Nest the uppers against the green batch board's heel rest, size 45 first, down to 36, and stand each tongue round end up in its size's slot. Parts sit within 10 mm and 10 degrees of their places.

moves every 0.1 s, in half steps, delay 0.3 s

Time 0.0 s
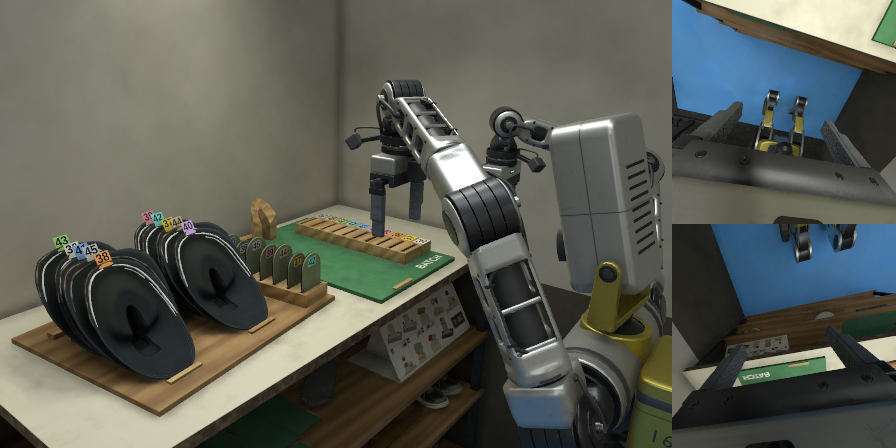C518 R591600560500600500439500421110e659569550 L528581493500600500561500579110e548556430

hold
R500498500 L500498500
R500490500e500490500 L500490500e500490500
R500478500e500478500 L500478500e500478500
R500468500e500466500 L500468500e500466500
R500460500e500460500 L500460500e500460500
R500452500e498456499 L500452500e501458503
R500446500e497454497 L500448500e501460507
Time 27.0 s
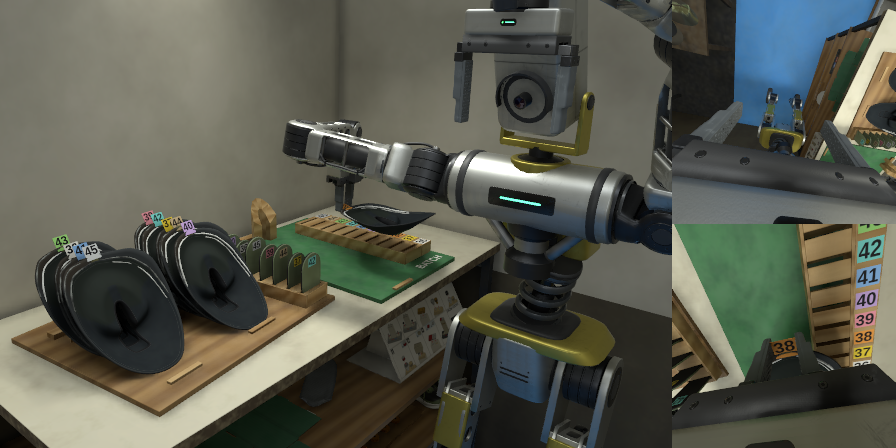C518 R510620646497600501562502578031e484559577 L552527426500600500423500564110e616502443

R558544571493500491500
R534546556497502492500
R512546538500502496500
R497534523501500498500
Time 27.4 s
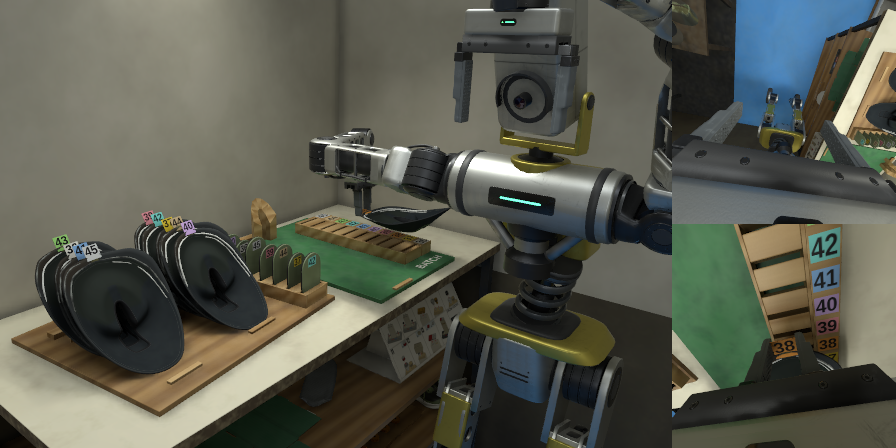C518 R524629662505600494563501578031e497571595 L552527426500600500423500564110e616502443

R494522513
hold
R499502502
hold
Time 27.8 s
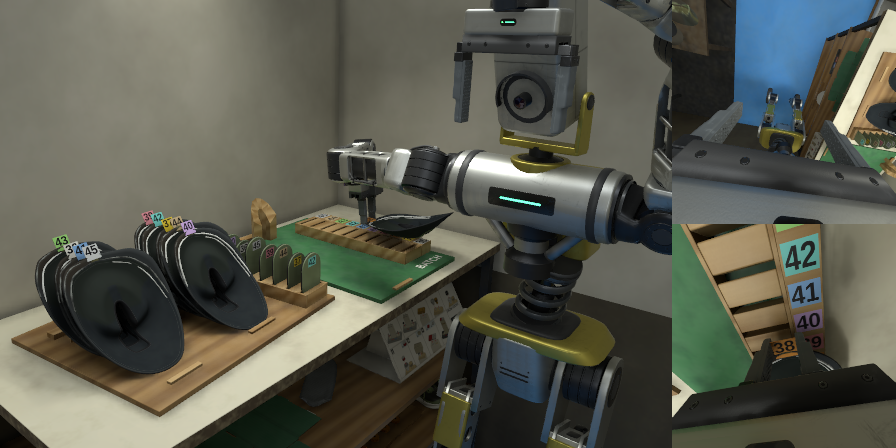C518 R527638670509599493563500577031e508578603 L552527426500600500423500564110e616502443

R500500500
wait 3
R494510504
R490522509
R490522509498500499500
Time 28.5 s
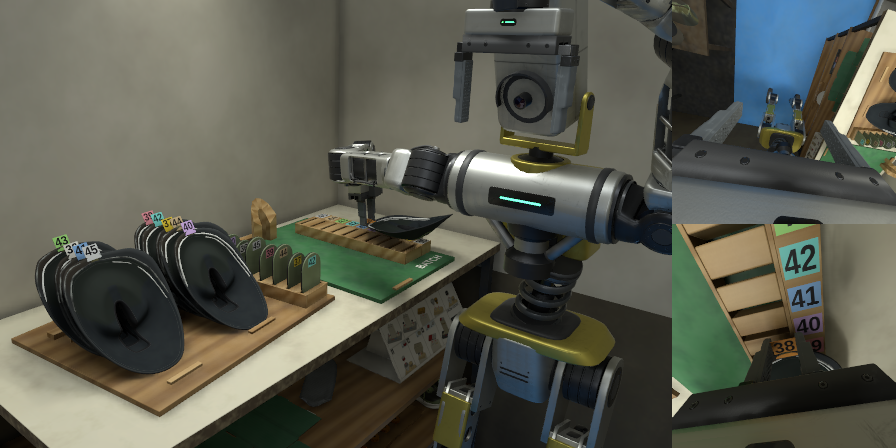C518 R527638670508599493563500577031e508578604 L552527426500600500423500564110e616502443

R493516506
R496510505
R497508503
hold
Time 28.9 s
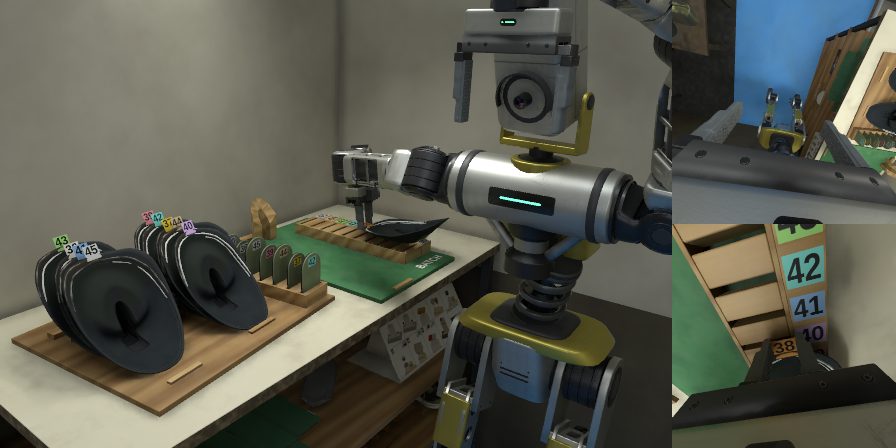C518 R525642672509599492563500578031e510580605 L552527426500600500423500564110e616502443

R497502501502500501521
hold
hold
hold
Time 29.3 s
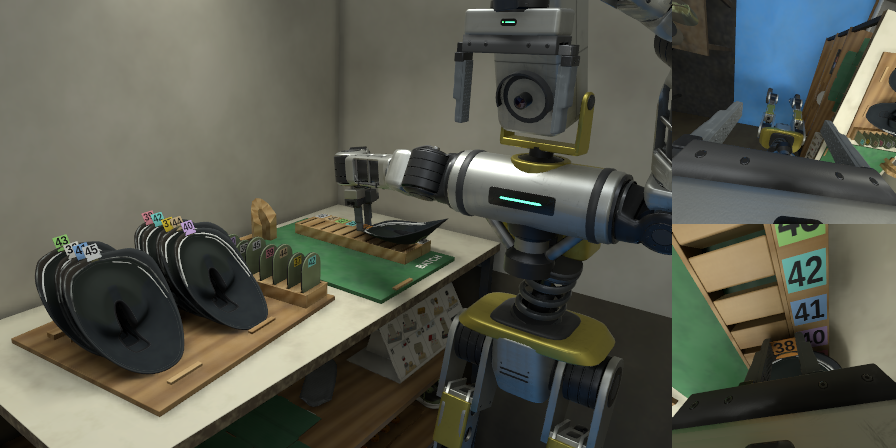C518 R525643672510599492563500578031e512580605 L552527426500600500423500564110e616502443

hold
hold
R499476502
R494448499
R481430488503498503500
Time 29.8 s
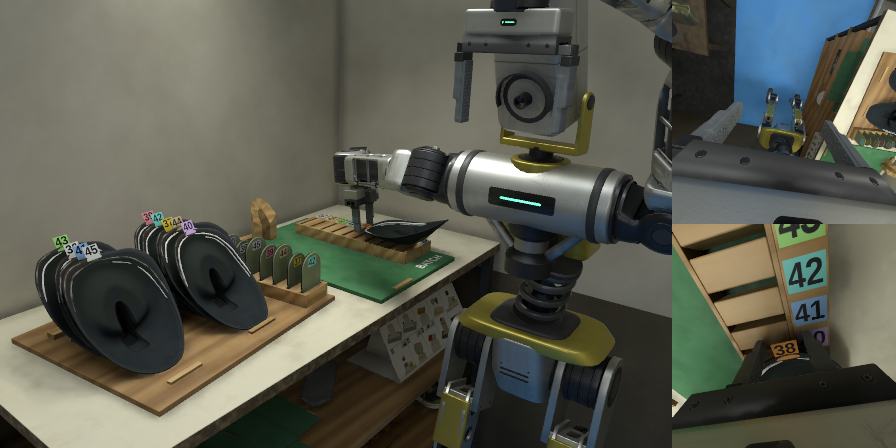C518 R524643672509599493563500577052e511580605 L552527426500600500423500564110e616502443

R467426470504498506500
R447444446505500509500
R434466426508500512500
R427480416508498512500
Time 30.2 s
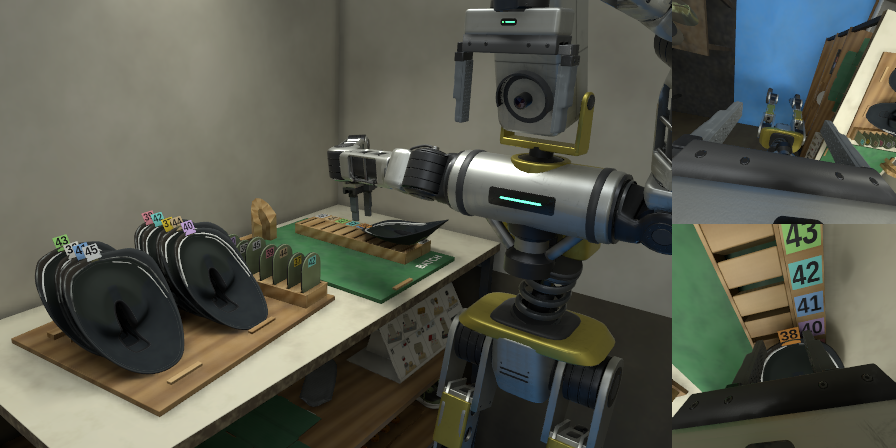C518 R523634671508599494563500578052e508577604 L552527426500600500423500564110e616502443

R427482412508498512500
R426484413508498512500
R426484413508498512500
R426484415508498512500
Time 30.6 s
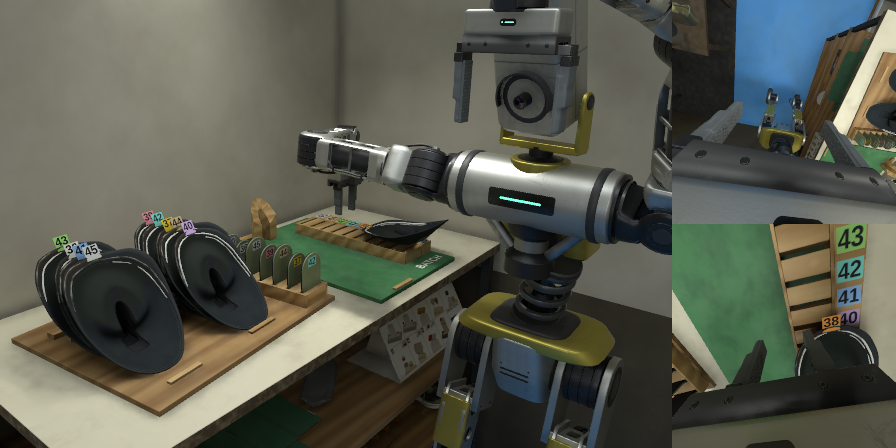C518 R508625655498600500562501579052e491566588 L552527426500600500423500564110e616502443

R426484413508500512500e472460398
R426482415508500512500
R427482416508498512500
R427482416508498512500
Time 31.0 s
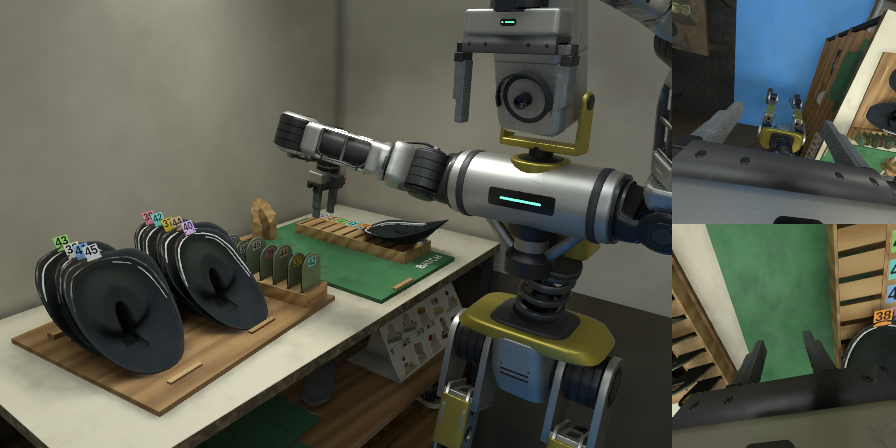C518 R492621636489599507561501579052e480553567 L552527426500600500423500564110e616502443

R428482414508498512500
R426482415510498513500
R426482415510498513500
R426482415508498512500
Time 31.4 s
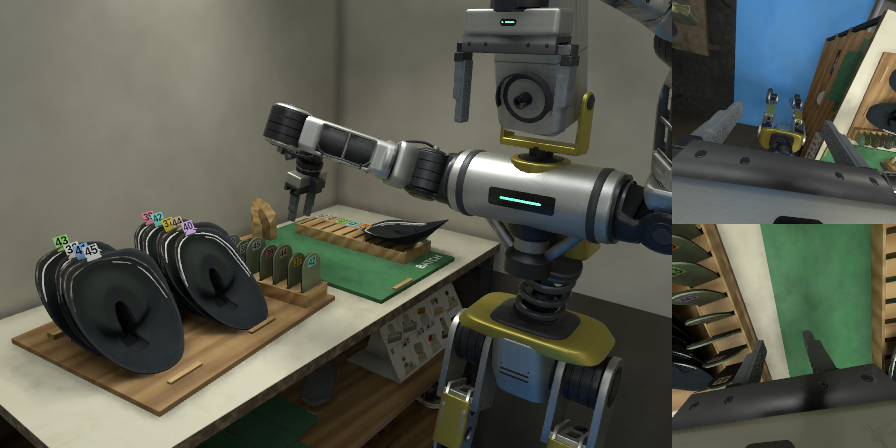C518 R476617618480597513560502580052e478546544 L552527426500600500423500564110e616502443

R427482416508498512500
R427482416508498512500
R426482413510500513500
R426482415510498513500
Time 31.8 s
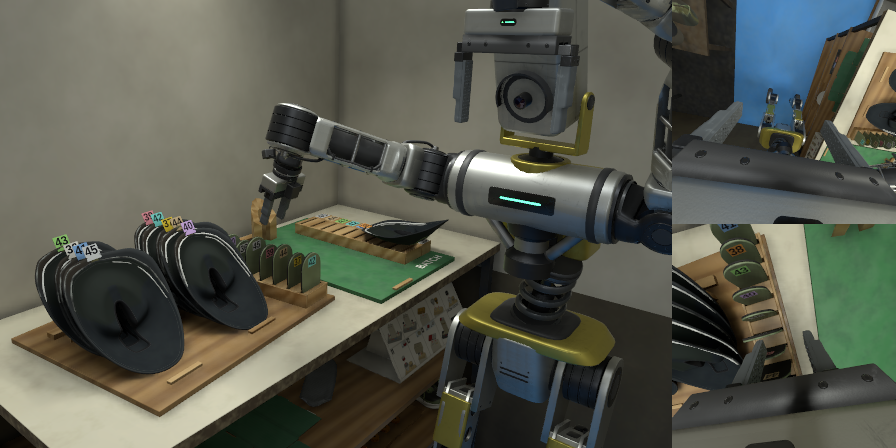C518 R460613599470593520559502581052e481543522 L552527426500600500423500564110e616502443

R426482415510498513500
R427480416508498512500
R428480414508498512500
R428480414509498515500
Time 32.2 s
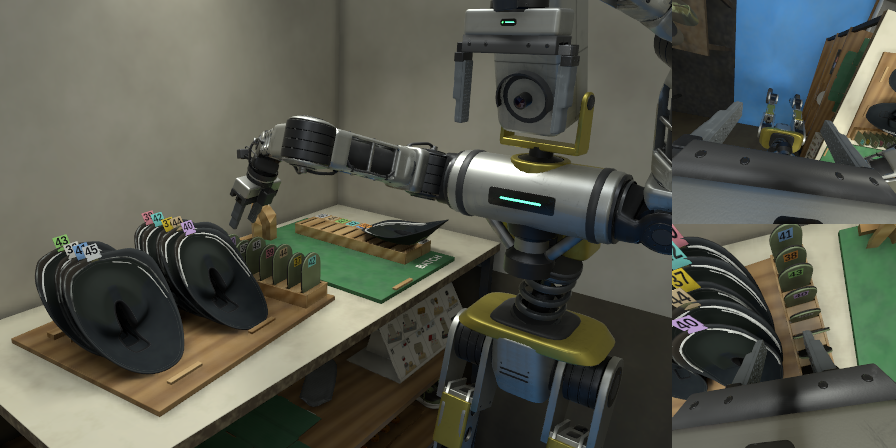C518 R444609581461589526558501582052e489546502 L552527426500600500423500564110e616502443

R426482415509498515500
R426482415510498513500
R427480416510498513500
R428480414510498513500
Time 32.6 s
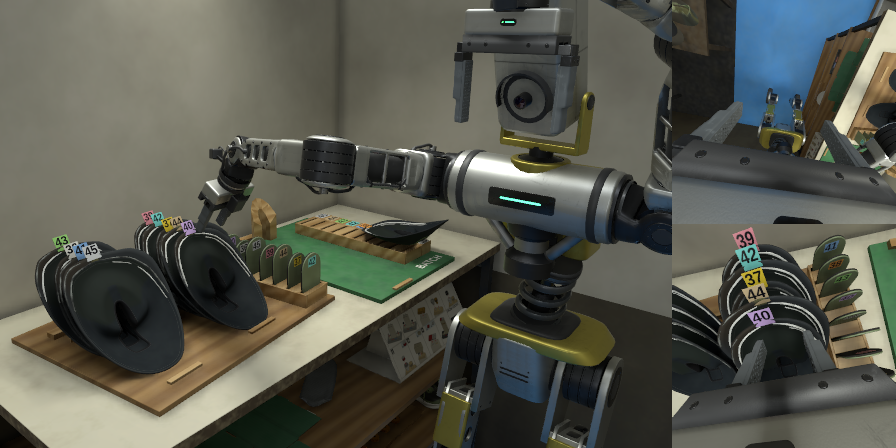C518 R429605562453582531557501582052e498552490 L552527426500600500423500564110e616502443

R428480414508498512500
R426480415507498514500
R426480415509498515500
R427482416510498513500
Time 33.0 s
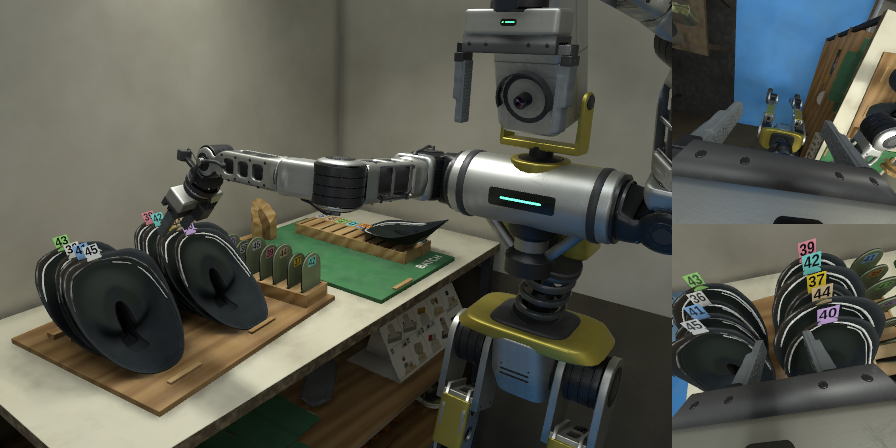C518 R413601544445575536556500583052e503559484 L552527426500600500423500564110e616502443

R429486423508498512500
R434496445506500511500
R445508467505500509500
R460512487
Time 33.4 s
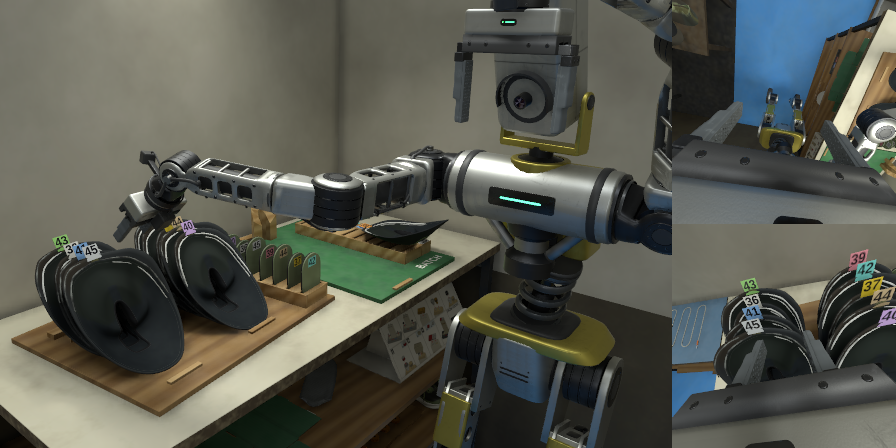C518 R397597526438567540555500584052e501567484 L552527426500600500423500564110e616502443

R477510499
R490504502499498502500
R497502501
hold
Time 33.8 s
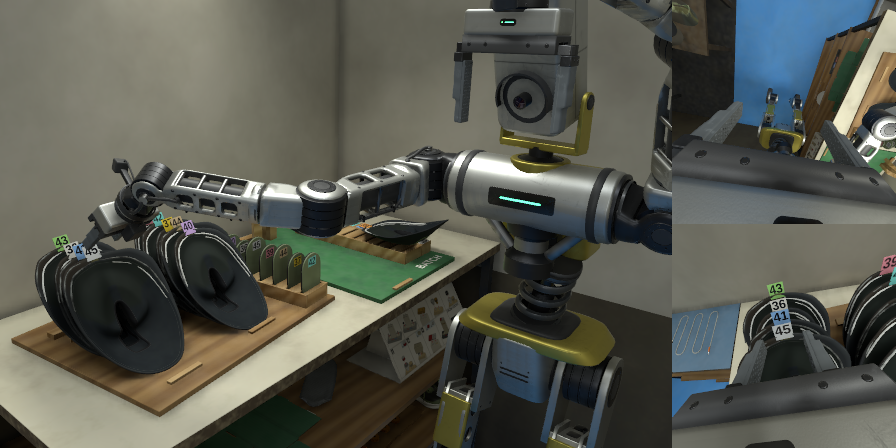C518 R387598519435563543555500584052e495572490 L552527426500600500423500564110e616502443

hold
hold
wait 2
R485512509
R473524517
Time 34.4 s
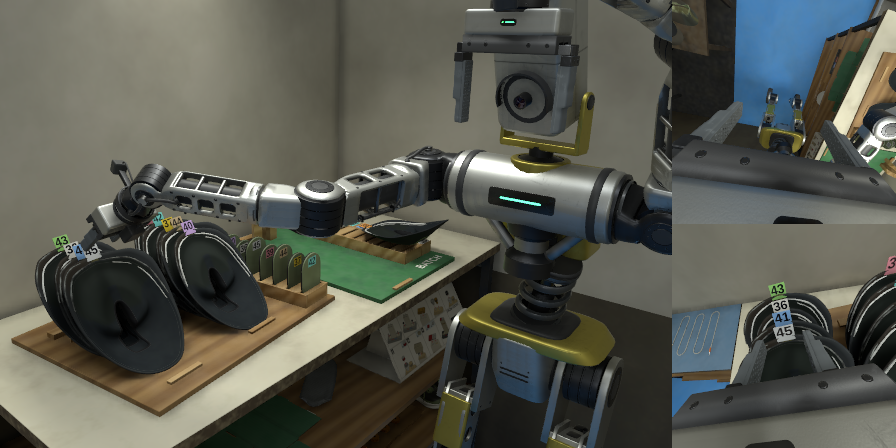C518 R386599520434563542554500584052e494572491 L552527426500600500423500564110e616502443

R469528521
R473524517
R481518514
R488512508
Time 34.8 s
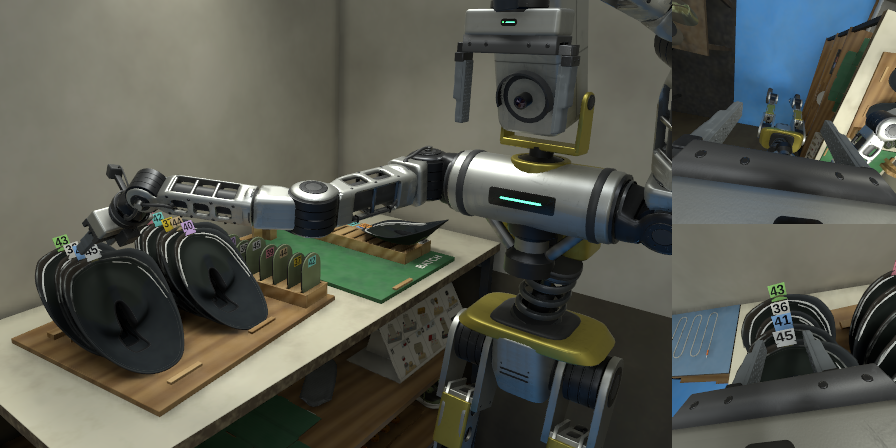C518 R383602522434563542554500584052e491574494 L552527426500600500423500564110e616502443

R494506504
hold
hold
R500500500500500500460
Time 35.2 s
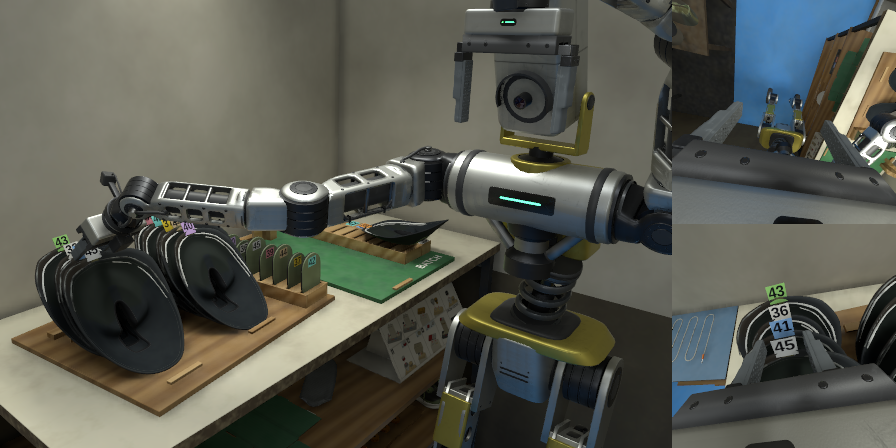C518 R379606524434563542554500584052e487575500 L552527426500600500423500564110e616502443

R500500500500500500460
R500500500500502500465
hold
R503496499
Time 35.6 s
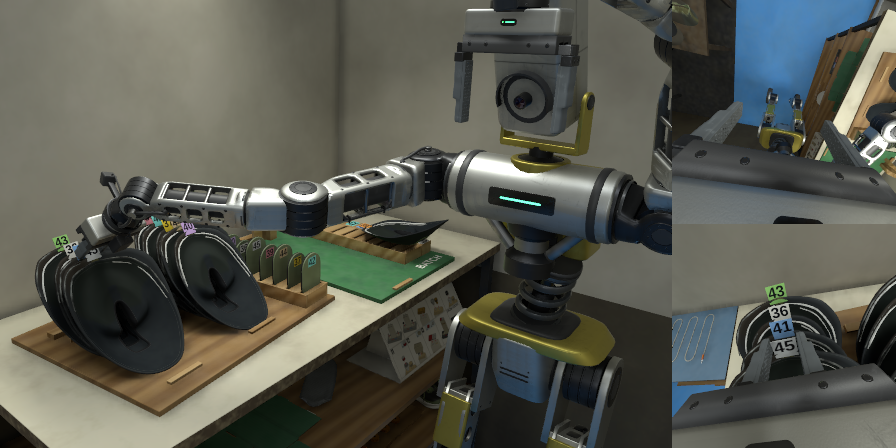C518 R379606524434563542554500584031e487575500 L552527426500600500423500564110e616502443

R509478495
R516454489
R522430490
R525412493
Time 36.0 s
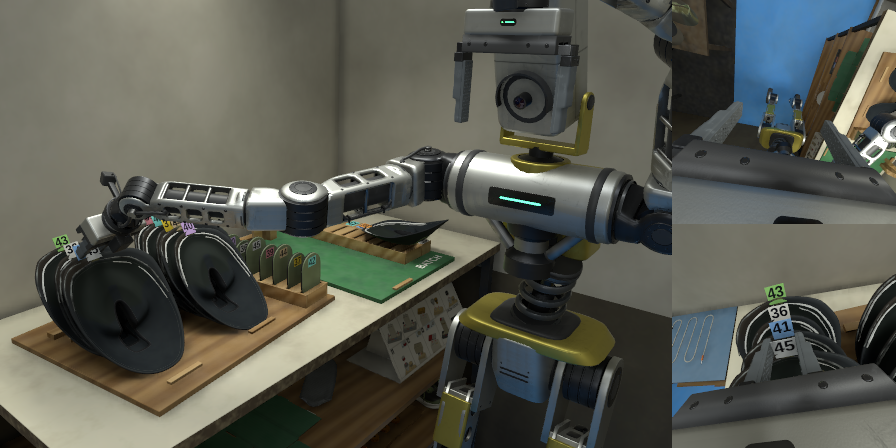C518 R379605524435563543555500584031e487575500 L552527426500600500423500564110e616502443

R522404510
R520402528
R523416553
R528432576
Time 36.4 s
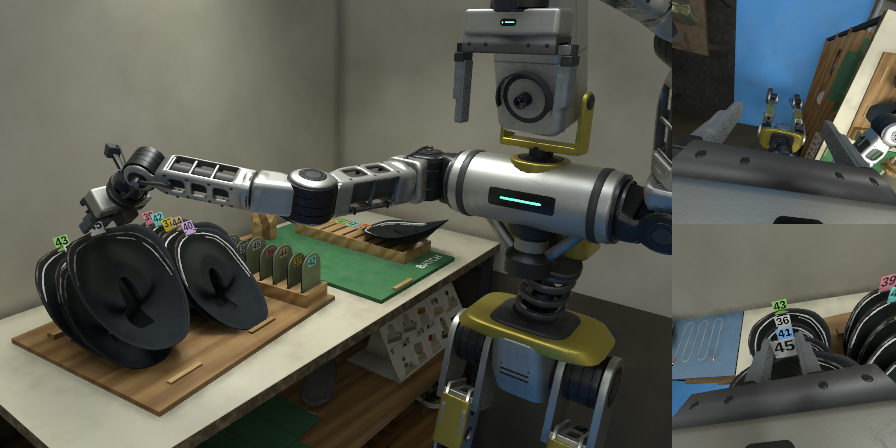C518 R384589522434562542554500584031e490568495 L552527426500600500423500564110e616502443

R531452590502502501500e508454501
R535464596e507460503
R536470597500504500500e502464510
R536470598
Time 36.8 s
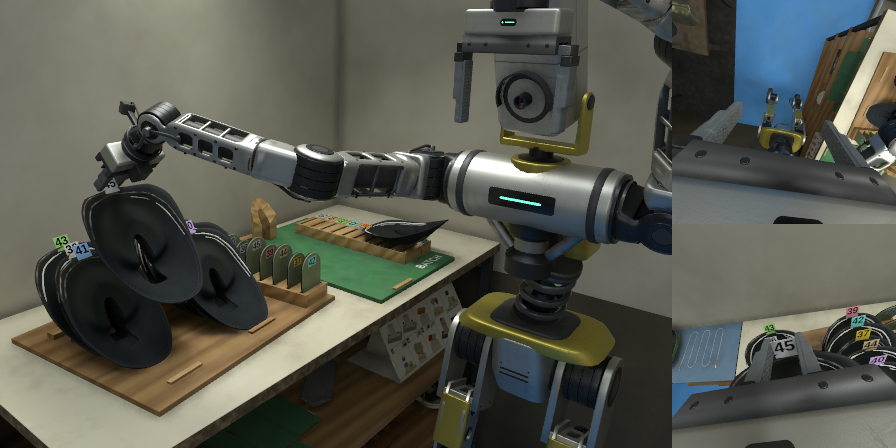C518 R389572535434562542555500584031e492557494 L552527426500600500423500564110e616502443

R537470601500502500500
R537470601502502501500
R536470598502504501500
R536472598
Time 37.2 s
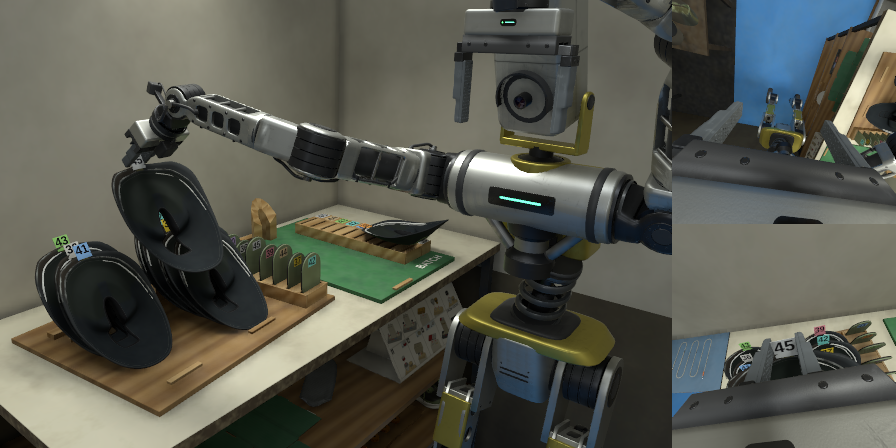C518 R397566557435562544556500583031e493549496 L552527426500600500423500564110e616502443

R538476599
R538478599499502502500
R537482601
R537488601502502501500
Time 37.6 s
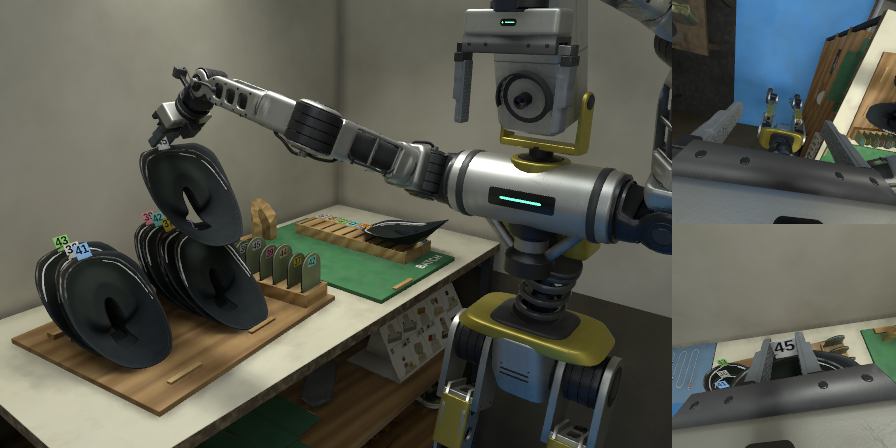C518 R404559578436562545558500582031e492540503 L552527426500600500423500564110e616502443

R539492602502504501500
R539494602
R537498601
R536504603500502500500
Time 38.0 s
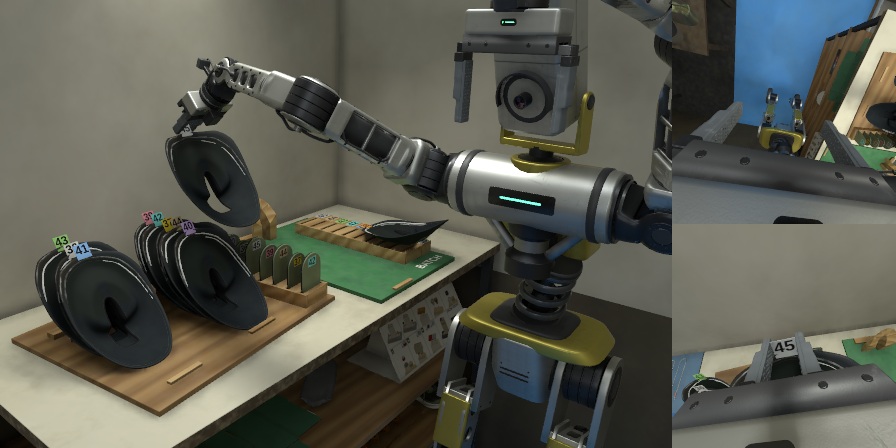C518 R412556600436561547559500581031e490531515 L552527426500600500423500564110e616502443

R537518601
R535532596502502501500
R533546591
R532554586499504502500
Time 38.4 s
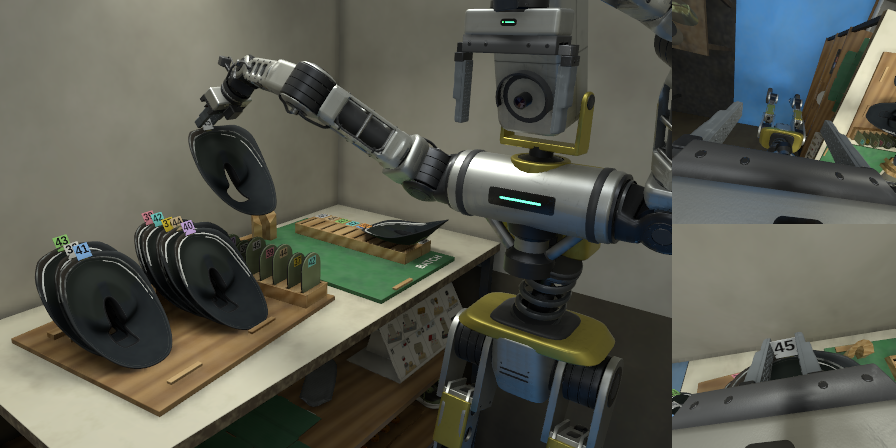C518 R420557622436561547560500580031e489526530 L552527426500600500423500564110e616502443

R532558586
R532558586502502501500e503512578
R532560586
R531560583500502500500
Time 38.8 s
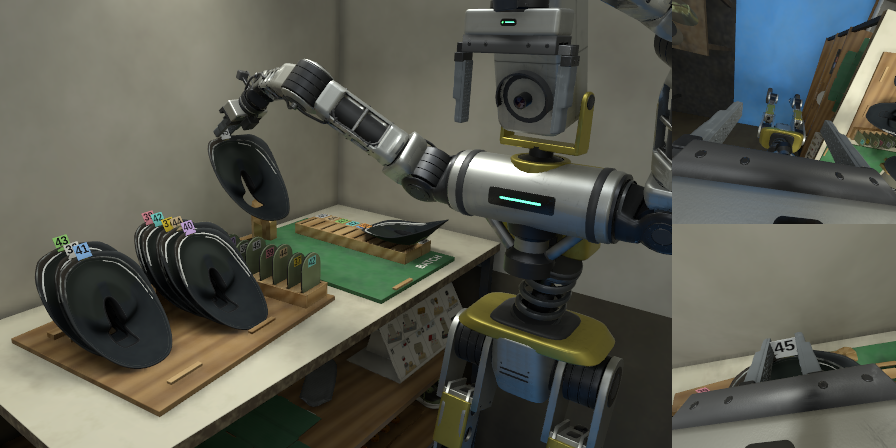C518 R427567642437560549561501579031e488526546 L552527426500600500423500564110e616502443

R531560583
R529562583502502501500e501556572
R527564579e499570567
R519564572e499580563
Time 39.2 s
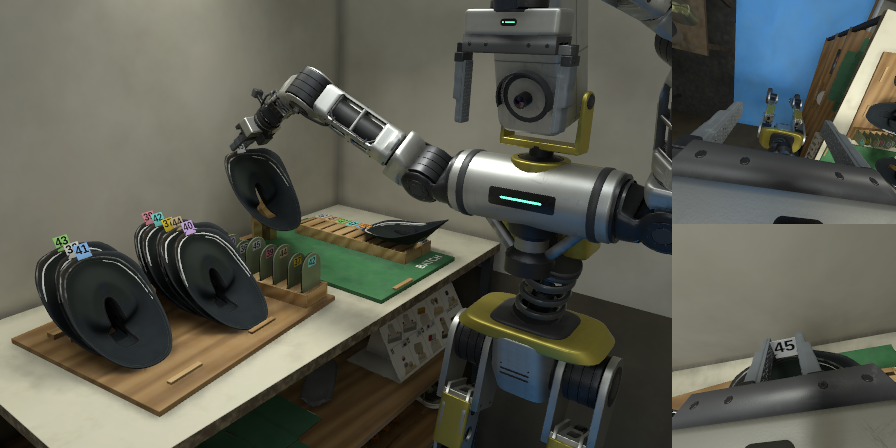C518 R434580660437560549562500578031e488531563 L552527426500600500423500564110e616502443

R507558553500502500500e499574548
R497550536
R494534519
R496520509
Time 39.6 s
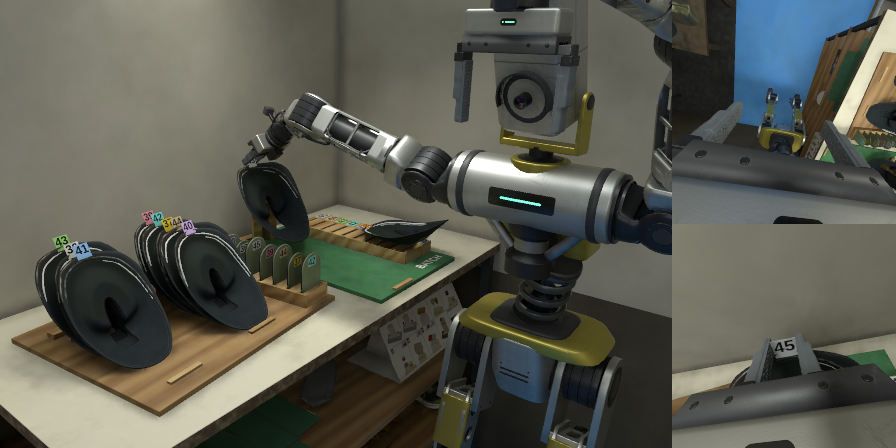C518 R439594677438560550563500578031e488545578 L552527426500600500423500564110e616502443

R498508504
hold
R500500500
hold
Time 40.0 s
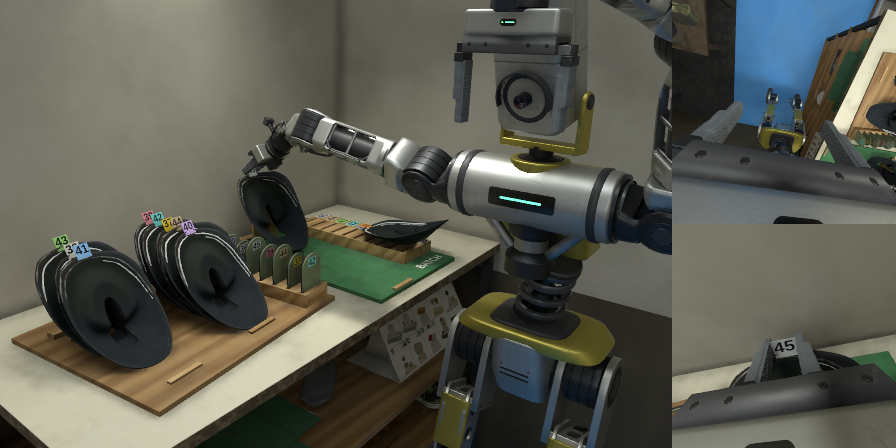C518 R438600680438560551563500578031e489554584 L552527426500600500423500564110e616502443

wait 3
R497510503
R493520506
R492522508
R493516506
R497510503
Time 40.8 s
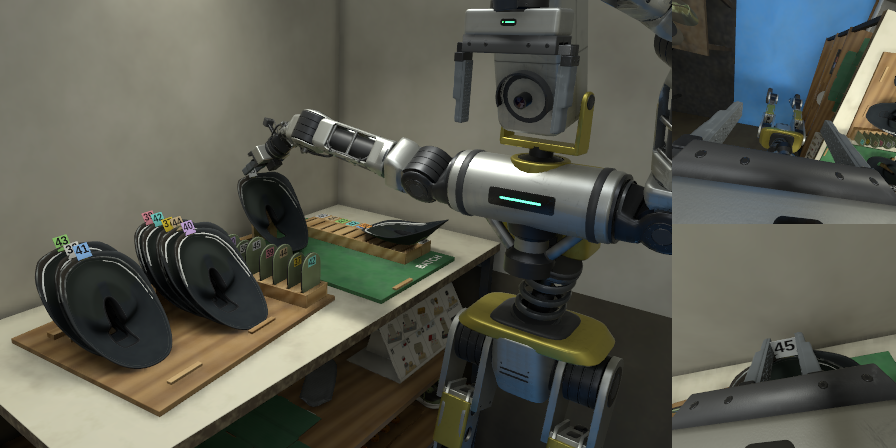C518 R437601681438560551563500578031e489555584 L552527426500600500423500564110e616502443

R497508503501500503500
hold
R498508504501500503521
R498506504
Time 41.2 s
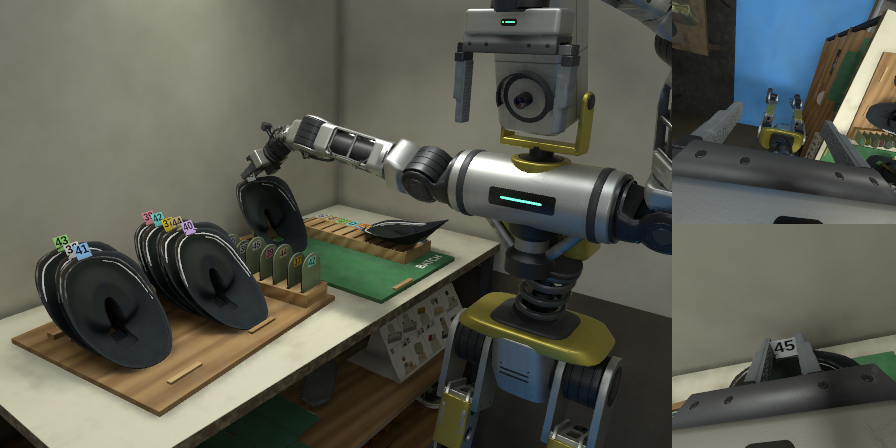C518 R436605682438560550563500578031e490558586 L552527426500600500423500564110e616502443

hold
hold
R503494499
R513482490
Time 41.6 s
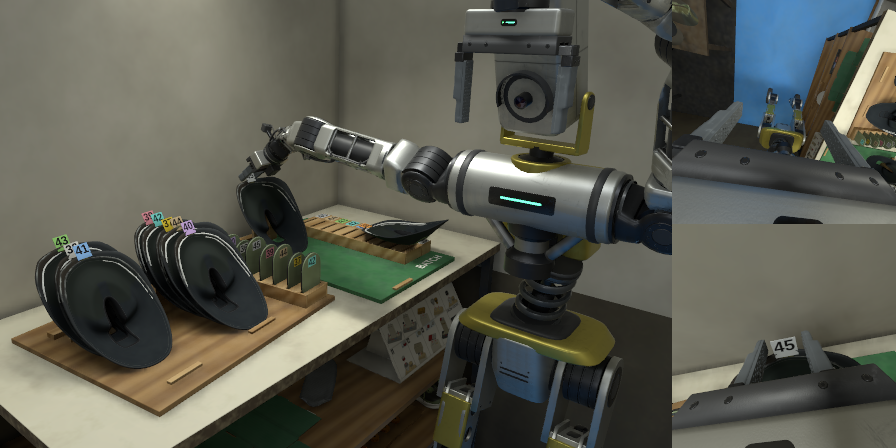C518 R436606682438561550563500578052e490559587 L552527426500600500423500564110e616502443

R524468480
R526460476
R522458479
R516468487
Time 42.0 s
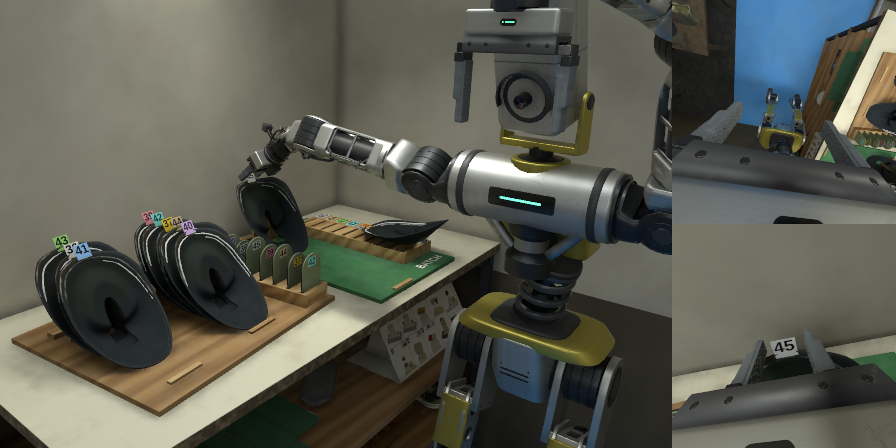C518 R437604682438560550563500578052e490557585 L552527426500600500423500564110e616502443

R509480493
R505490498
hold
hold
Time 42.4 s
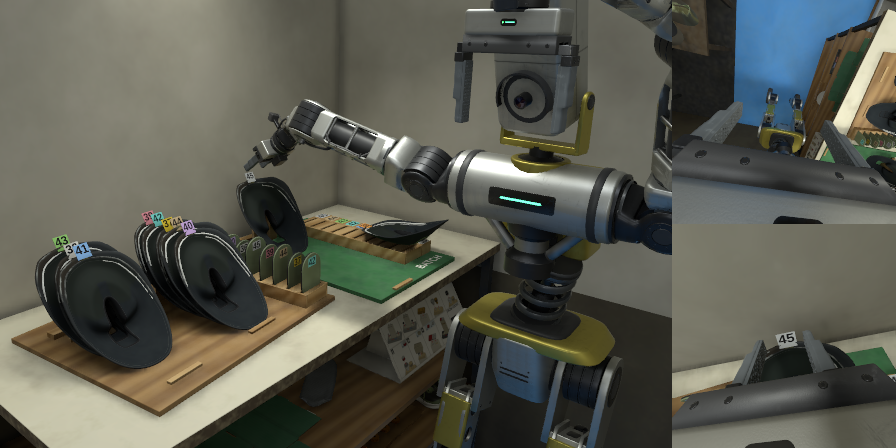C518 R442596677437559550563500578052e488549580 L552527426500600500423500564110e616502443

hold
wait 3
B504500501
B515500502
B526500503
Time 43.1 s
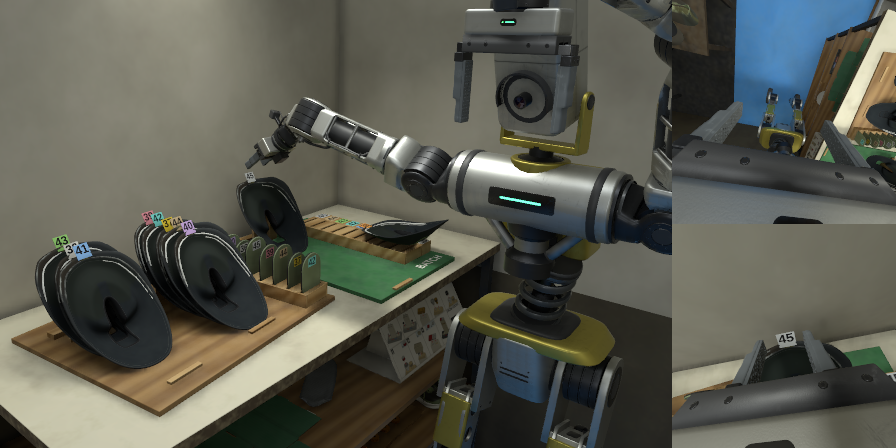C518 R442595677438560550563500578052e488548579 L552527426500600500423500564110e616502443

B527500503
B516500502
hold
hold
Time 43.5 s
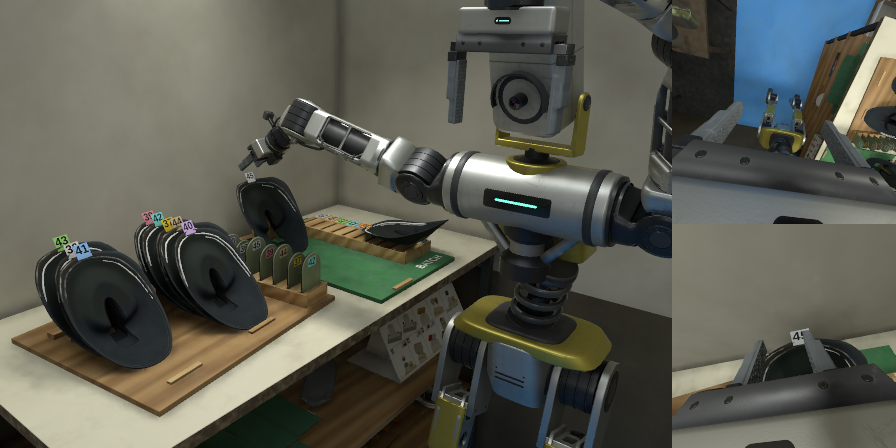C518 R437595670437560550562500578052e484548575 L548527420500600500423500563110e613502439

hold
hold
hold
hold
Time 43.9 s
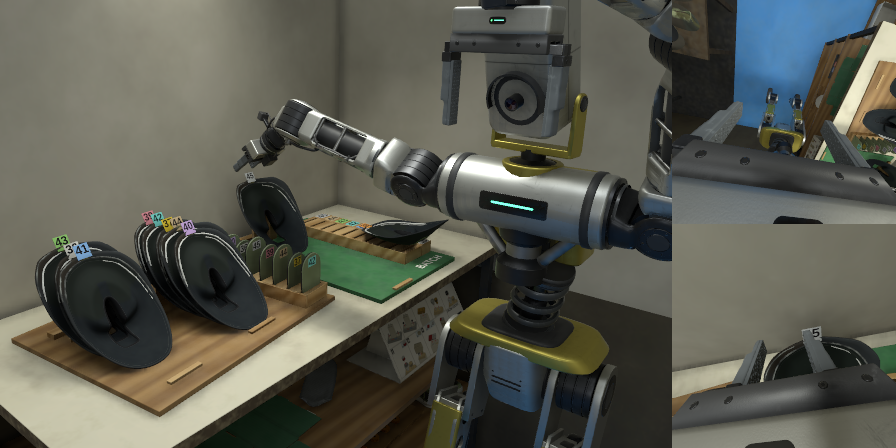C518 R435595669437560550562500578052e481548571 L547526419500600500423500563110e610502436

R499500478
R496500448
R493498421500498500500
R493500405498496499500
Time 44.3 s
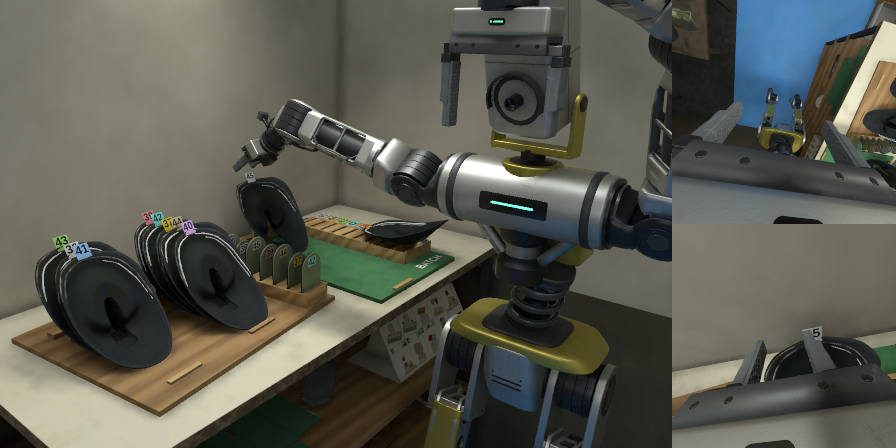C518 R435595668437560550562500578052e481548571 L547527418500600500423500563110e610502436

R493502395499496497500
R493504390
R492504388499496497500
R492502388e507464414
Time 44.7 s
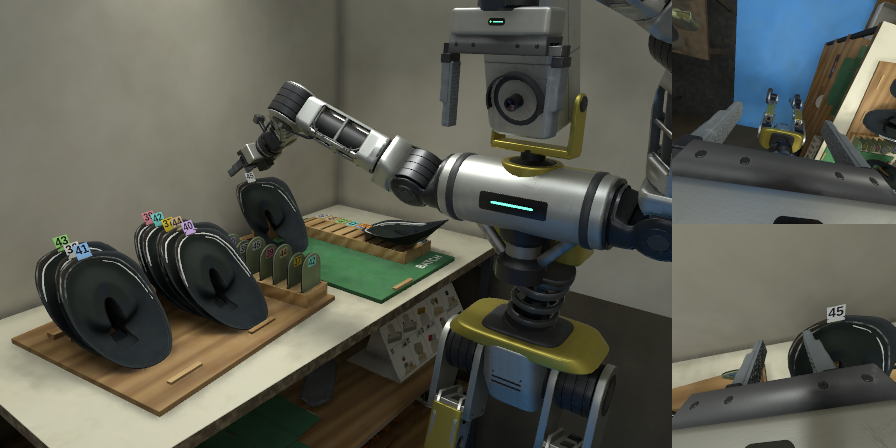C518 R434595650436560549561501579052e479538559 L547527418500600500423500563110e610502436

R492502388498496499500e512468412
R492502388e515476411
R492502388498498499500e518484408
R492502388499496497500e523486407
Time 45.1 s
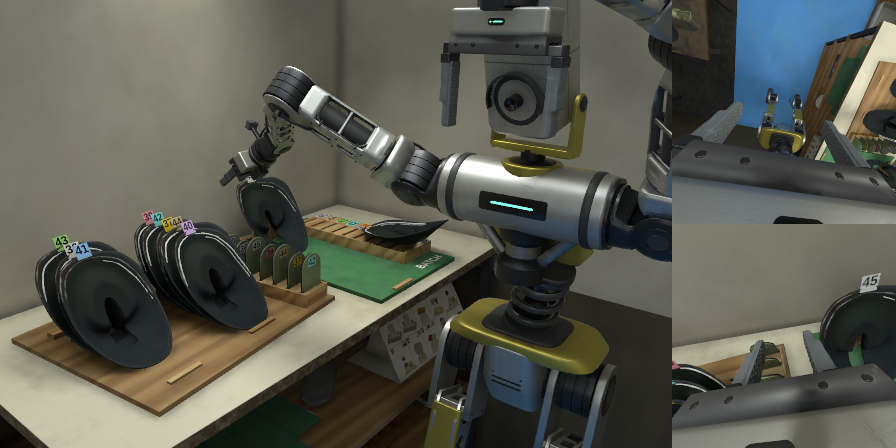C518 R432595629436560548560500580052e479529540 L547527418500600500423500563110e610502436

R493502390e528490410
R491500389498496499500e536492413
R492502388e543494416
R491502389498498499500e549492423
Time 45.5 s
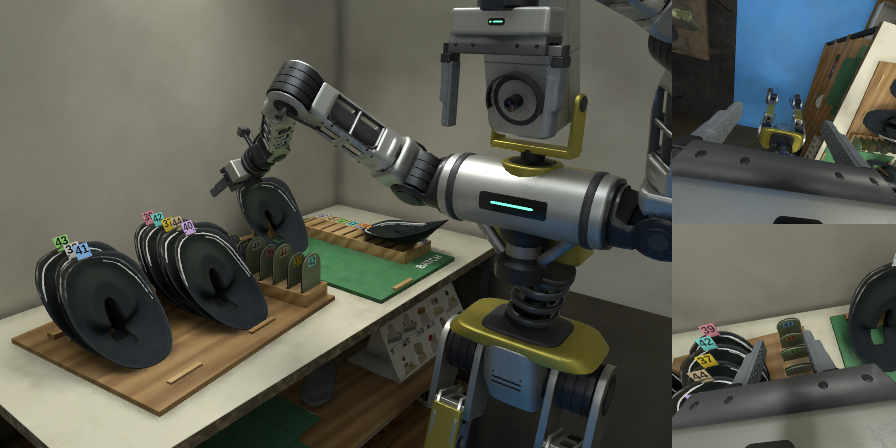C518 R431596602435561546557500582052e483526520 L547527418500600500423500563110e610502436

R492502392499496497500e552494431
R490504398e550494441
R483510418e533502460
R477518447498498499500e510510476
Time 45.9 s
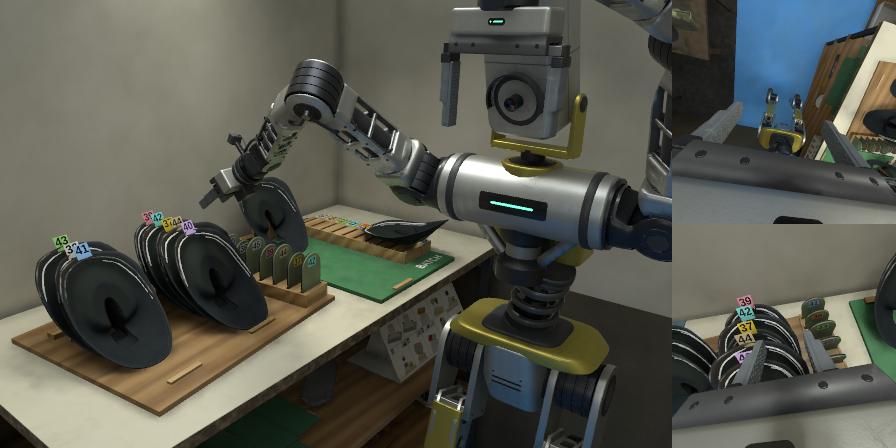C518 R429596578435562544556500583052e492524501 L547527418500600500423500563110e610502436

R479520473e495514491
R482516490e489512500
R491508500e492506503
Re497502501
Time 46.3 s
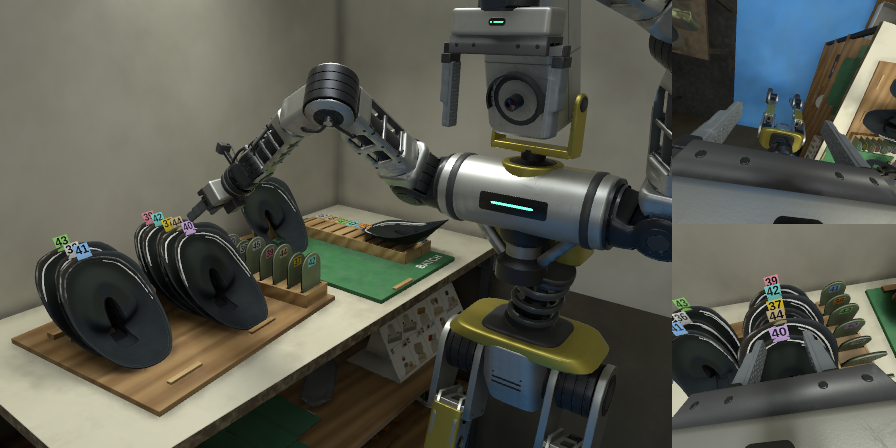C518 R426599563434562543555500584052e499525491 L547527418500600500423500563110e610502436

hold
hold
hold
hold
hold
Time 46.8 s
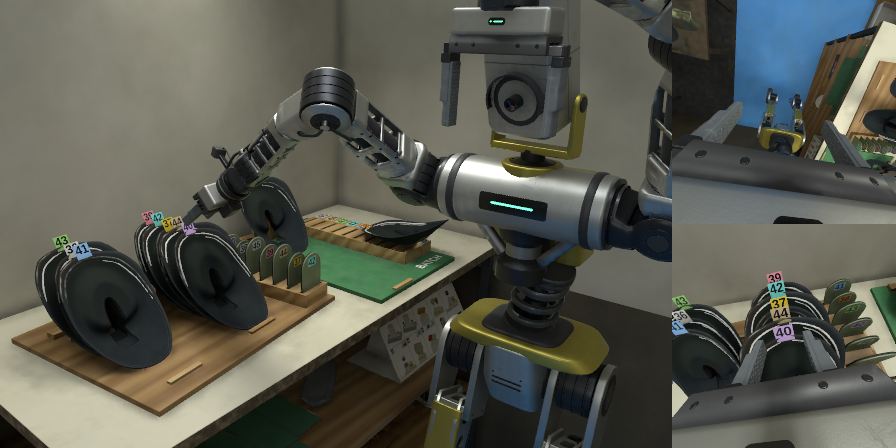C518 R424600562434562542554500584052e498527491 L547527418500600500423500563110e610502436

hold
Re498524480
Re495544465
Re495552461
Re496554463
Re495564465
Re497564468
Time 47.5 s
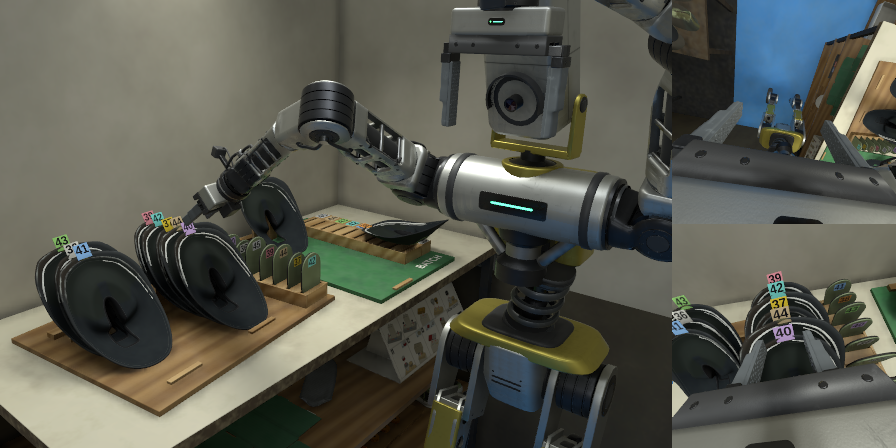C518 R424600562434562542554500584052e497531487 L547527418500600500423500563110e610502436

hold
Re499518493
hold
hold
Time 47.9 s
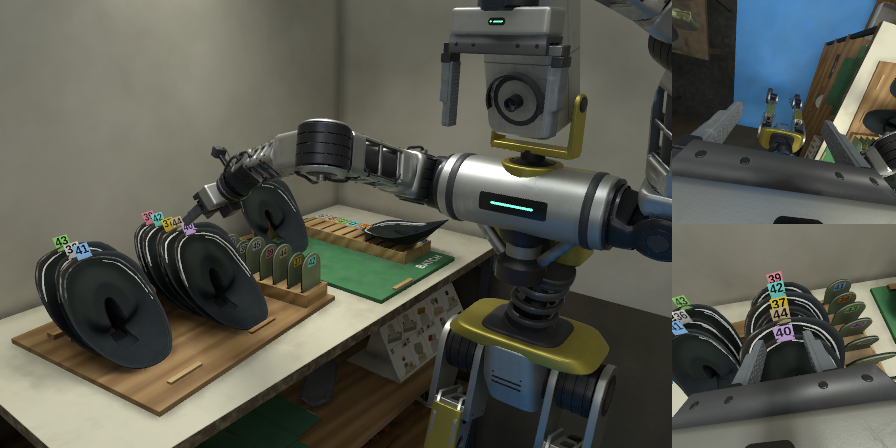C518 R424600562434562542554500584052e497544480 L547527418500600500423500563110e610502436

R497502501
R486512507502500501500
R474524515
R470528518
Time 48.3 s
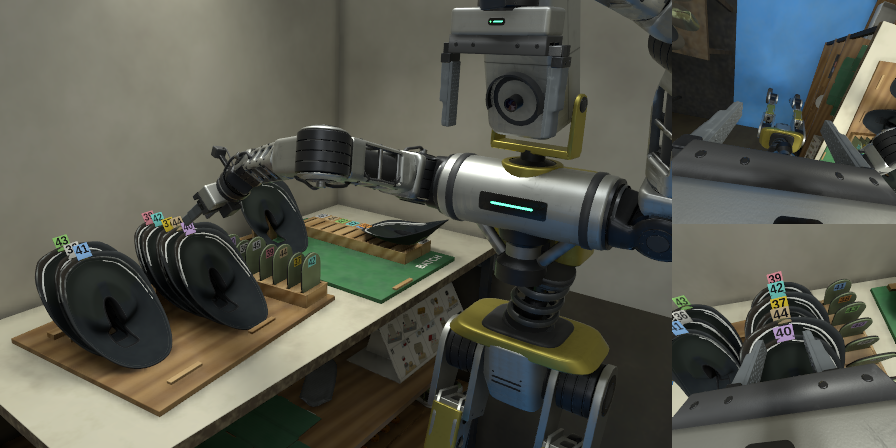C518 R424600562434562542554500584052e496547479 L547527418500600500423500563110e610502436

R473524517
R481516514
R488512508e485508513
R494506504e492502508
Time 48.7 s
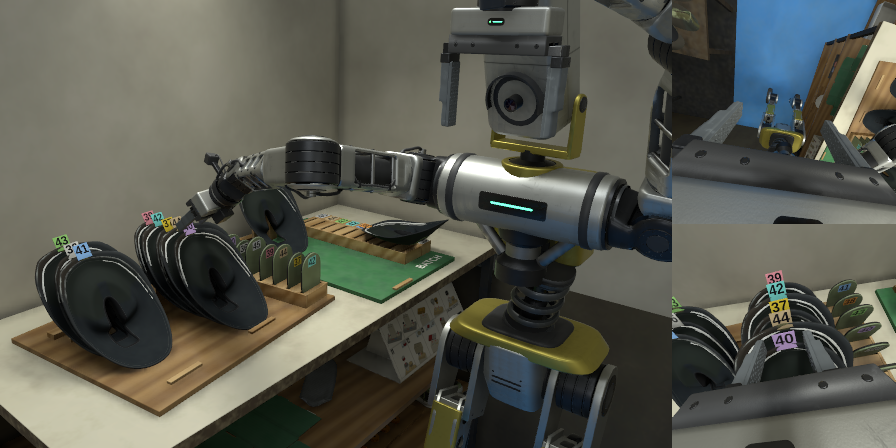C518 R419605565434562543554500584052e492551482 L547527418500600500423500563110e610502436

Re499498502
hold
R500500500500500500460
R500500500500500500460
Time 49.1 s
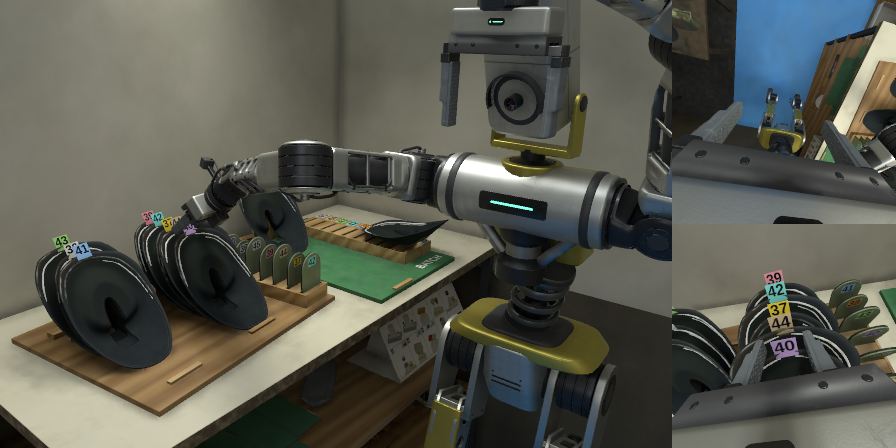C518 R416607567434562543554500584052e489553484 L547527418500600500423500563110e610502436

R500500500500500500465
hold
R503496499
R509478495
